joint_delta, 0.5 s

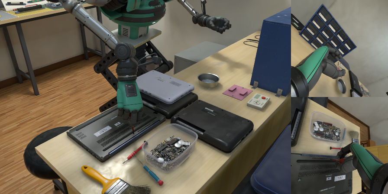R joints 33 111 -56 113 -107 47 -121, 340 -535 83, -28 10 -96, 74 -61 -28, 10, tips 15 32 124, 23 58 125, 7 57 124, -10 44 56, -22 42 50. L joints -66 59 31 137 41 22 95, 363 211 207, 37 -93 -2, -93 -36 -3, 42, tips 15 -18 124, 23 -75 126, 6 -75 125, -10 -40 66, -21 -39 60. Torso joints 228. Base. Camera 765 -1092 584, -47 72 -51, 84 54 -2

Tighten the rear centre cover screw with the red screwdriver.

R492471527492485609711491t500516495i498489496m500495497r500500500l500500500 L501500500501500499500501t500500500i500500500m500500500r500500499l500500500 B500500500
